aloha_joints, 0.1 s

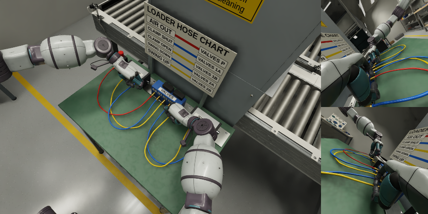R joints 88 36 -72 66 128 -50 -74, 869 -105 889, 12 39 -91, 22 89 41, 0, tips 24 49 133, 29 64 135, 9 56 78. L joints 96 40 -80 69 135 -53 -79, 856 119 939, 12 -38 -92, -11 91 -39, 9, tips 24 -37 134, 26 -79 135, 9 -54 93. Torso joints 471. Base. Camera 461 -324 1746, 42 29 -86, 65 -76 6
[1.668, 0.694, -1.392, 1.202, 2.356, -0.919, -1.385, 0.08, 0.024, -0.037, 0.134, 0.026, -0.079, 0.135, 0.009, -0.054, 0.093, 1.536, 0.635, -1.252, 1.146, 2.226, -0.877, -1.295, 0.00, 0.024, 0.049, 0.133, 0.029, 0.064, 0.135, 0.009, 0.056, 0.078, 0.471, 0.000, 0.000, 0.000]

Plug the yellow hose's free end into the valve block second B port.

[1.668, 0.694, -1.392, 1.201, 2.356, -0.919, -1.385, 0.08, 0.025, -0.038, 0.133, 0.026, -0.079, 0.135, 0.009, -0.054, 0.093, 1.536, 0.635, -1.251, 1.145, 2.226, -0.877, -1.296, 0.00, 0.025, 0.058, 0.128, 0.030, 0.056, 0.130, 0.009, 0.056, 0.078, 0.471, 0.000, 0.000, 0.000]
